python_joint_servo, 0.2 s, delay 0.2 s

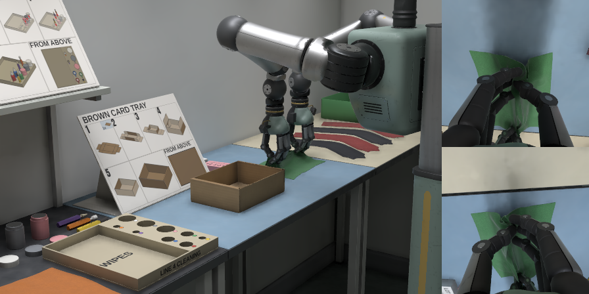R joints 103 23 -116 100 -68 9 -27, 517 -111 46, -1 -1 -100, -98 -21 1, 0, tips 0 -7 144, 23 -1 144, 0 10 147, -23 -1 144. L joints 105 15 -117 104 -64 10 9, 480 53 46, -2 0 -100, 98 21 -2, 0, tips 0 6 144, 23 2 144, 0 -12 148, -23 0 145. Torso joints 685. Base. Camera -1010 1658 646, 71 -65 -25, -68 -74 -1
right.servo_j([1.799, 0.400, -2.030, 1.743, -1.181, 0.151, -0.464])
right.gripper.move(0.000)
right.move_thumb(0.000, -0.007, 0.144)
right.move_index(0.023, -0.001, 0.144)
right.move_middle(0.000, 0.010, 0.147)
right.move_ring(-0.023, -0.001, 0.144)
left.servo_j([1.832, 0.269, -2.048, 1.809, -1.123, 0.168, 0.156])
left.gripper.move(0.000)
left.move_thumb(0.000, 0.006, 0.144)
left.move_index(0.023, 0.002, 0.144)
left.move_middle(0.000, -0.012, 0.148)
left.move_ring(-0.023, 0.000, 0.145)
torso.move(0.685)
base.move(0.000, 0.000, 0.000)

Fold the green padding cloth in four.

right.servo_j([1.828, 0.416, -2.013, 1.770, -1.198, 0.164, -0.455])
right.move_thumb(0.000, 0.004, 0.138)
right.move_index(0.023, -0.002, 0.144)
right.move_middle(0.000, -0.001, 0.143)
right.move_ring(-0.023, -0.002, 0.144)
left.servo_j([1.876, 0.271, -2.047, 1.837, -1.126, 0.185, 0.180])
left.move_thumb(0.000, -0.005, 0.139)
left.move_index(0.023, 0.003, 0.143)
left.move_middle(0.000, -0.001, 0.143)
left.move_ring(-0.023, 0.002, 0.144)
torso.move(0.684)
